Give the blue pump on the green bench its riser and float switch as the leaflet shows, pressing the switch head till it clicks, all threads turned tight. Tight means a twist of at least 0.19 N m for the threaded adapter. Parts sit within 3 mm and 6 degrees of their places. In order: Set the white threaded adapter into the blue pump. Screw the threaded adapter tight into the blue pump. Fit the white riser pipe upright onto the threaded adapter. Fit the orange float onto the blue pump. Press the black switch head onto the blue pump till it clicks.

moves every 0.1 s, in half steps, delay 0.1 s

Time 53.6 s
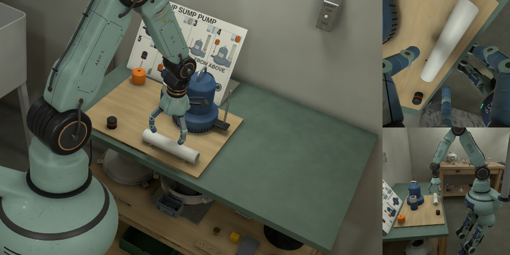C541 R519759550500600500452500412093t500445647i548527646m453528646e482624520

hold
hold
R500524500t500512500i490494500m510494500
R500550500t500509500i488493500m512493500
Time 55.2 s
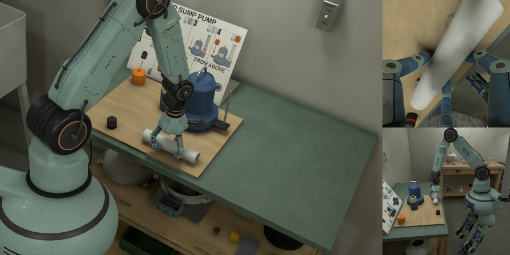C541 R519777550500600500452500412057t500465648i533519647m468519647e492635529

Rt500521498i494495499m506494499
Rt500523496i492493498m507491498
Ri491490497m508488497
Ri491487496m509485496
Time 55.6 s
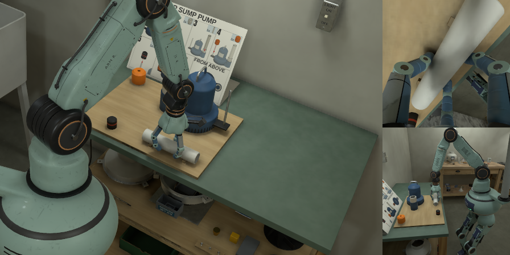C541 R520777550500600501453501412053t500470652i531520647m470520647e492635529

Ri490484495m510483494
R499502497498500499500
hold
hold
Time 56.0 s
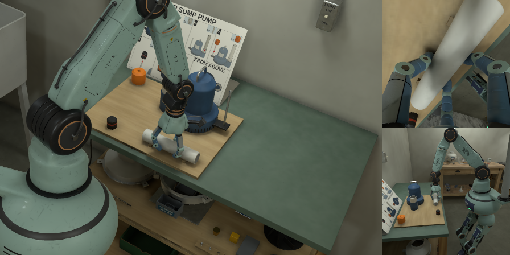C541 R520777550501600500453501412051t500469653i529519647m471519647e492635529

R498476499503500497500
R497446501506498494500
R498416510514494486500
R498400518518490481500
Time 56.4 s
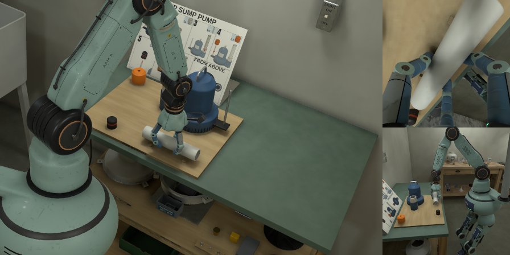C541 R519772550503600503453504412051t500469653i529519647m471519646e488631526

R495396532520482475500
R493400542524476470500
R492418546522472470500
R492434546517470470500
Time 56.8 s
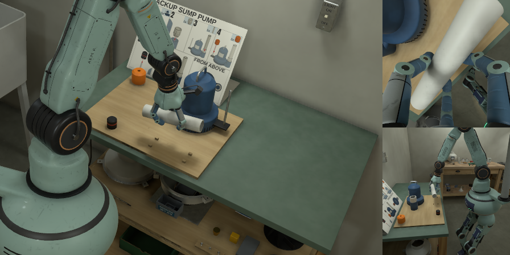C541 R519750557520596519468525409051t500469653i529519647m471519646e471617513

R494448545515472471500
R494458540514472473500
R493466538512474472500
R492470540510476472500
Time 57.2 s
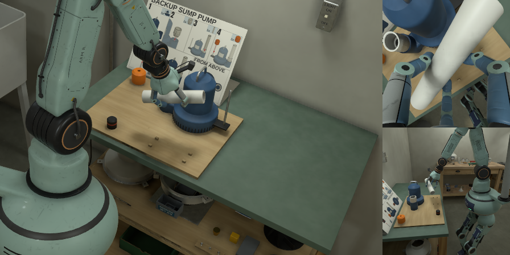C541 R518738566534587536495540409051t500469653i529519647m471519646e463613506

R492468546510472465500
R492464559514468456500
R488460574518472445500
R487464583517482436500
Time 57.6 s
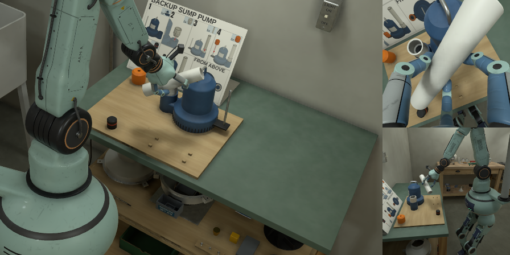C541 R517730577546572552525545414051t500469653i529519647m471519646e460612506

R488470587511494429500
R489476590502506424500
R489484590494518421500
R487494589490528422500i500497500m500497501
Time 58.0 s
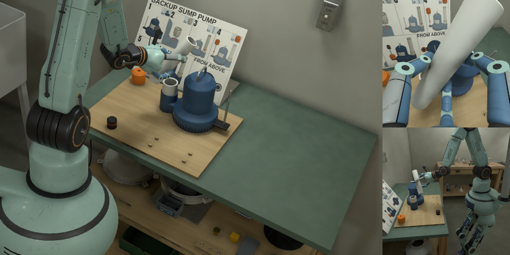C541 R515722596572538558550530419051t500469653i529519647m470519646e460620524

R487510572491530437500i500495500m500495501
R490522550493526455500i500492499m501493500
R496516524496516475500i499486498m503486498
R497506508i499481497m505481496
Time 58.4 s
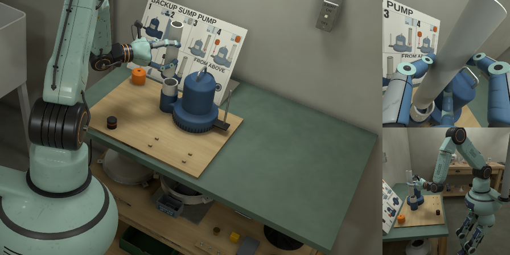C541 R514722611592503540540502408053t500473652i530523647m469523648e455640551

Ri497479496m506478494
hold
R503502499
R507508488
